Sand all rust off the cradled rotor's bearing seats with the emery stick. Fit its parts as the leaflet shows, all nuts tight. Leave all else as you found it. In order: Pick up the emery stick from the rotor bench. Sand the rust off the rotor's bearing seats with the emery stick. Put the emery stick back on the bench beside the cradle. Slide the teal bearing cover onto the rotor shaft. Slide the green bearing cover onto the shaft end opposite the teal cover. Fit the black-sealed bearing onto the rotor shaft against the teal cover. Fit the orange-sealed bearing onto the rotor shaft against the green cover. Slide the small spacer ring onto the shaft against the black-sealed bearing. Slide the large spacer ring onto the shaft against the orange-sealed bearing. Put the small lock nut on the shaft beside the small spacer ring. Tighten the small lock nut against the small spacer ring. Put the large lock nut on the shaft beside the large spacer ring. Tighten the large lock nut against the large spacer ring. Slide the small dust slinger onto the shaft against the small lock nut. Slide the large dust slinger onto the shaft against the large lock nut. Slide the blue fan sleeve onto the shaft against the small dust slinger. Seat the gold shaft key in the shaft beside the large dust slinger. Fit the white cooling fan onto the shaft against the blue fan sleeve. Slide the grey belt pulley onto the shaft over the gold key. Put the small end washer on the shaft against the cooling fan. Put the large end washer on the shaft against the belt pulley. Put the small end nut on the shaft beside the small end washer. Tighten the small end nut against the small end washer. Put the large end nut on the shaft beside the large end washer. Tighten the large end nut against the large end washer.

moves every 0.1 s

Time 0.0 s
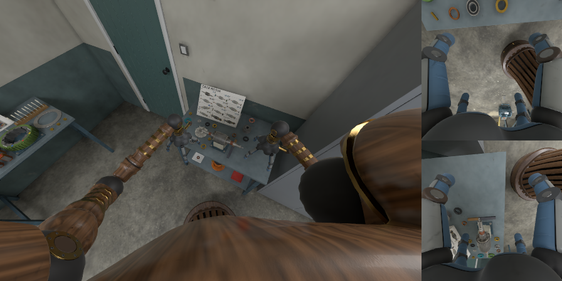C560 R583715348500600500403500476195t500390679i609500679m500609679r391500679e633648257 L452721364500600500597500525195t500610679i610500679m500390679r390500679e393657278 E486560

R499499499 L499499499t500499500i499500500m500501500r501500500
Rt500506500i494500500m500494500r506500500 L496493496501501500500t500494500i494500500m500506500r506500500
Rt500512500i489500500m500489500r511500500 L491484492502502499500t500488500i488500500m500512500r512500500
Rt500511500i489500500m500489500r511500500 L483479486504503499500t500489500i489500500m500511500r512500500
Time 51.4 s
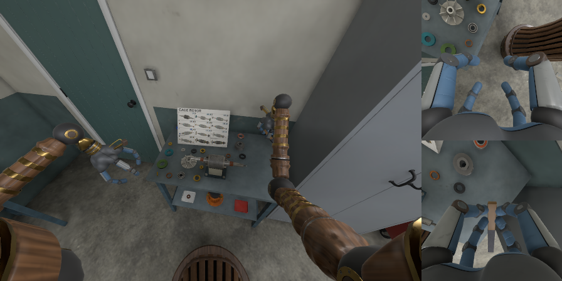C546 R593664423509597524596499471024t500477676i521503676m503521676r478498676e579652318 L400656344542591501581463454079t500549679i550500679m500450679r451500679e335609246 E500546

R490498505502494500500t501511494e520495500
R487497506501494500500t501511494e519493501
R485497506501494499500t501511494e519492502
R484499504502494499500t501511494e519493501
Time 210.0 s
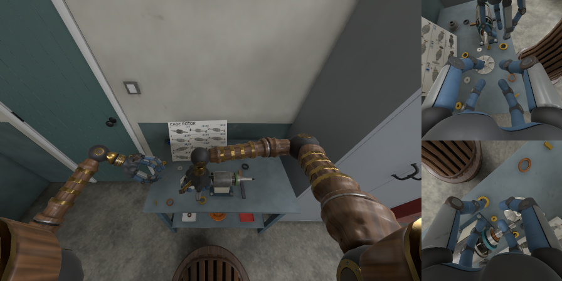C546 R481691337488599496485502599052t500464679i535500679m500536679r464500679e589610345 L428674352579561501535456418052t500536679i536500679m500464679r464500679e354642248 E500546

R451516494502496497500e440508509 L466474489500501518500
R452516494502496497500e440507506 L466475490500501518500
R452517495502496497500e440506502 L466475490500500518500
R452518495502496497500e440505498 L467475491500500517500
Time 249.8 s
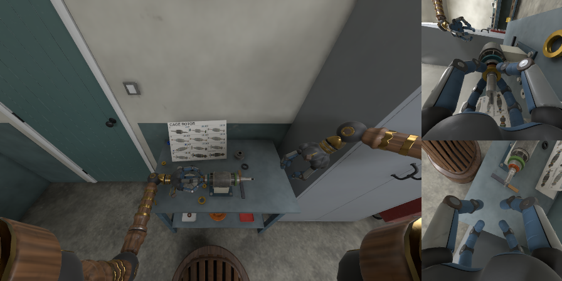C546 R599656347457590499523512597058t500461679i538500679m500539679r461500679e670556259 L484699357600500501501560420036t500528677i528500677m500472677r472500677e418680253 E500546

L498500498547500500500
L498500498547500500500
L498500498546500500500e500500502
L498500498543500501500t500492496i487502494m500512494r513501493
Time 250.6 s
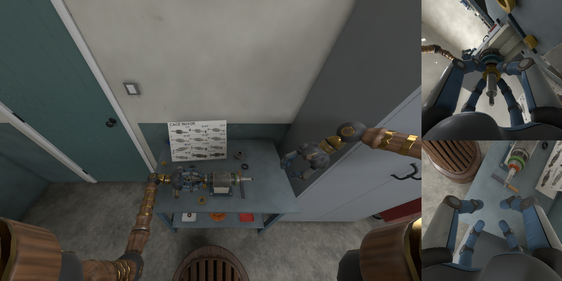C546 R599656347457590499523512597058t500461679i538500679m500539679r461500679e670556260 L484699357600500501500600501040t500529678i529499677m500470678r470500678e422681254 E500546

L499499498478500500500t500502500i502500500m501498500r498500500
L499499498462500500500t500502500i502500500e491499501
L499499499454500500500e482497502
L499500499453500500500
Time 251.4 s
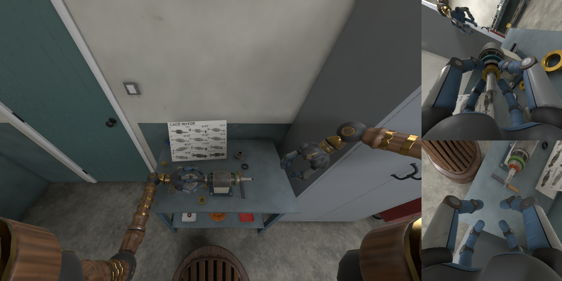C546 R599656347457590499523512597058t500461679i538500679m500539679r461500679e670556260 L483699357600501501501528404049t500535678i534499678m500466678r466500679e416680254 E500546

L499499499454500500500r499500500e490498502
L500499498454500499500t500501500i501500500m500499500r499500500
L499500498454500500500i501500500e490497501
L499500499453500500500
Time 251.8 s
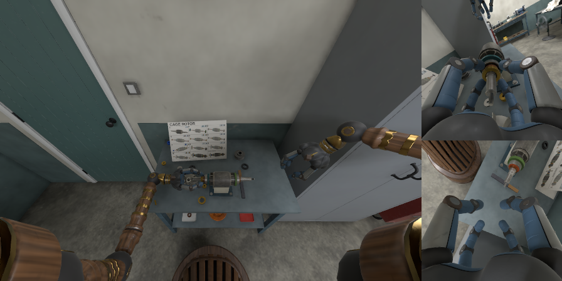C546 R599656347457590499523512597058t500461679i538500679m500539679r461500679e670556259 L484699357600501501501458409051t500536678i535500679m500465679r465500679e412679254 E500546

L499499499452499500500e488496502
L499499499452499500500
L498499499452500500500
L499500498452500499500e488496503
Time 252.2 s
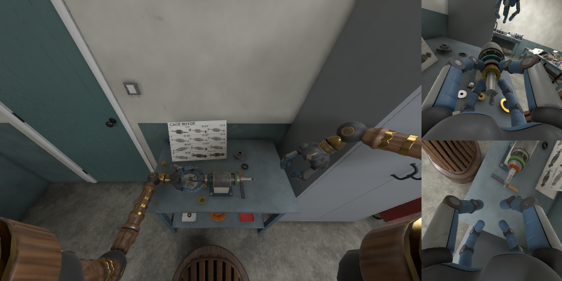C546 R599656348457590499523512597058t500461679i538500679m500539679r461500679e670556260 L484699357600500501501408461051t500536678i535500679m500465679r465500679e407678254 E500546

L499500499452499500500
L498500499451500500500
L499499499451500500500
L499499498452500500500e485494504
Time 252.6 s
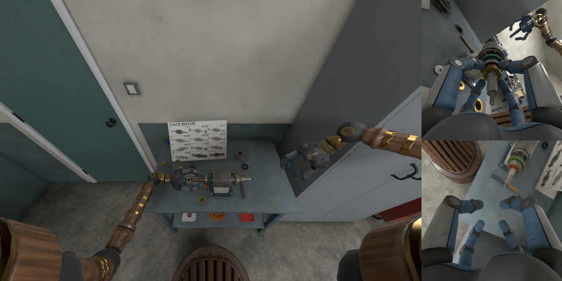C546 R599656347457590499523512597058t500461679i538500679m500539679r461500679e671556259 L484699357600500501500403525051t500536678i535500679m500465679r465500679e402676255 E500546

L499499499467499500500
L499499499486499500500
L499499499
hold
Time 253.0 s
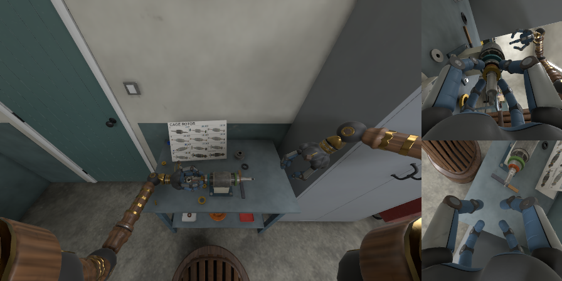C546 R599656347457590499523512597058t500461679i538500679m500539679r461500679e671556259 L484699357600500501500415553051t500536678i535500679m500465679r465500679e399674255 E500546

hold
hold
L499500499480500500500
L499500499459500500500t500499500i499500500m500501500r502500500
L499499498451500499500t500494500i493500500m500507500r507500500e482491508
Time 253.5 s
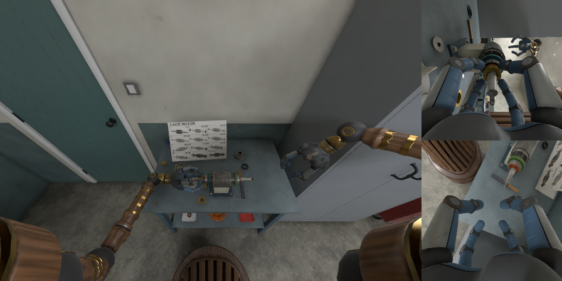C546 R599656347457590499523512597058t500461679i538500679m500539679r461500679e670556259 L484699357600501501500428570051t500536678i535500679m500465679r465500679e396673256 E500546

L498499499451500499500t500489500i489500500m500511500r511500500
L498500499465500500500t500499500i499500499m500502499r502500499
Lt500496498i493500497m500507497r508500497
L500499498499500500500t500491494i486500492m500514492r516501491
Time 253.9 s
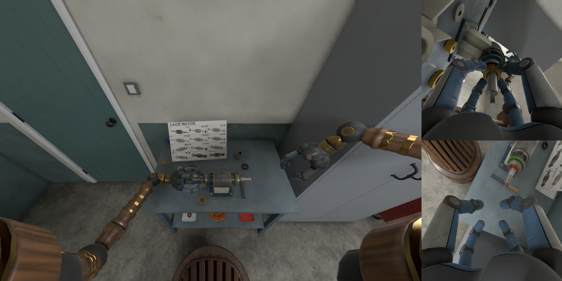C546 R599656347457590499523512597058t500461679i538500679m500539679r461500679e671556259 L484699357600500501499480598040t500531679i530500678m500471678r470500679e391670258 E500546

L499499499504500500500t500485493i480500490m500520490r522501489
L499499499518500500500m500518491
L499499499537500500500t500487494r519500490
L499499499548500500500
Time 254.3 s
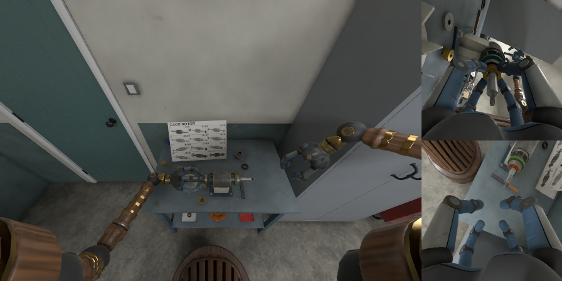C546 R599656347457590499523512597058t500461679i538500679m500539679r461500679e671556259 L484699357600500501499453588036t500529678i528500677m499473677r472500678e394672257 E500546

L499499499550500500500i482501491
L499499499549500500500e514507498
L499499499549500500500
L499499498549501500500
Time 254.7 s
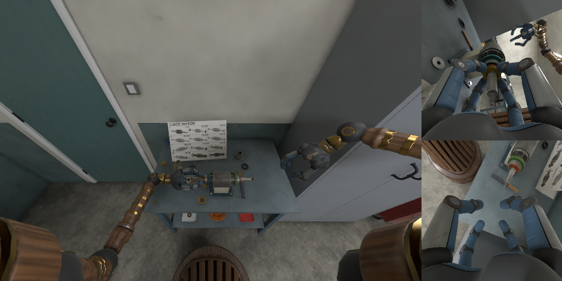C546 R599656347457590499523512597058t500461679i538500679m500539679r461500679e670556259 L484699357600501501500409541036t500529678i528500677m499473677r472500678e401675255 E500546

L499499498549501499500
L499499498549500499500e512503500
L499499498549500500500
L499499498549500500500
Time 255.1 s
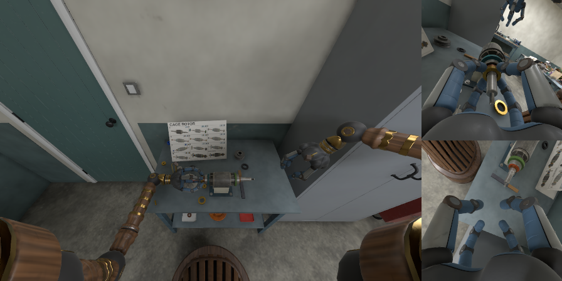C546 R599656347457590499523512597058t500461679i538500679m500539679r461500679e670556259 L484699357600500502500405468036t500529678i528500677m500473677r472500678e407678254 E500546

L499499498549501500500
L499499498549501500500e508503501
L499499498548500500500e513504501
L499499498547500500500
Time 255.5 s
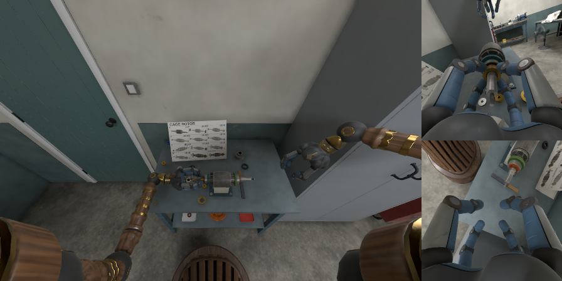C546 R599656347457590499523512597058t500461679i538500679m500539679r461500679e670556259 L484699357600500501501460408036t500529678i528499677m500473677r472500678e413679253 E500546

L499499498547500500500
L499500498547501500500i482503491m501518491
L499500498546501500500e503501503
L499500498546500500500
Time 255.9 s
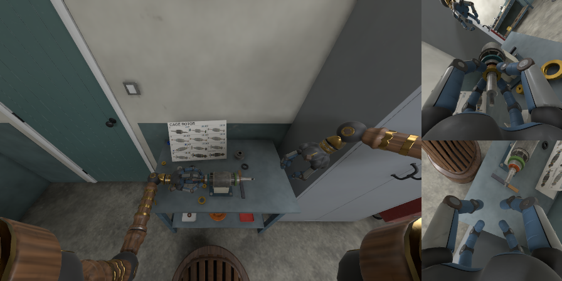C546 R599656347457590499523512597058t500461679i538500679m500539679r461500679e670556259 L484699357600500501501530404036t500528678i528500677m500473677r472500678e418680254 E500546

L499500498547500500500e503500501
L499500498547500500500
L499500498547500500500
L499500498546500501500e501500501
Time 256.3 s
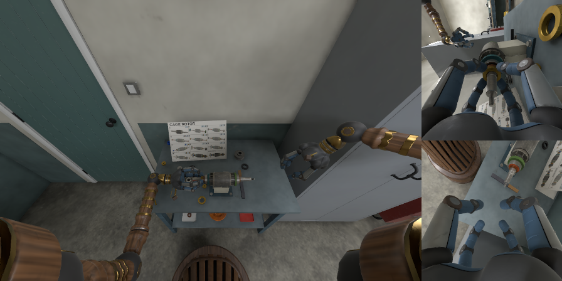C546 R599656347457590499523512597058t500461679i538500679m500539679r461500679e670556260 L484699357600499501501585447036t500528678i528500677m500473677r472500678e421681254 E500546

L499500498546500501500
L499500498542500500500t500491496i488502495m501513494r514500494
L498500498525501500500t500497499i496500499m500504499r504500499
Lt500501500i501500500m500499500r499500500
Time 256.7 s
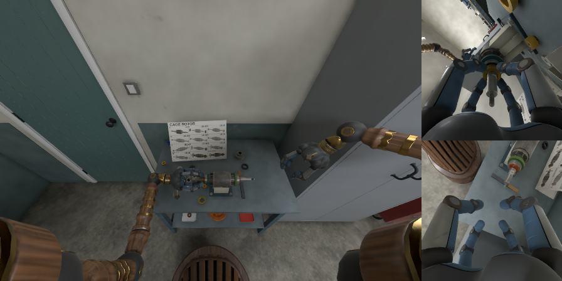C546 R599656347457590499523512597058t500461679i538500679m500539679r461500679e670556260 L484699357600500501500600501037t500529678i528500678m499472678r471500678e422681254 E500546

L499500498498500500500t500501500i501500500m500499500
L499500498492499500500t500502499i502500499m501499499r499500499
L499499499476500500500t500502499i502500499m501499499r499500499e494499501
L499499499461500500500t500503500i503500500m500498499r498501499e476496502
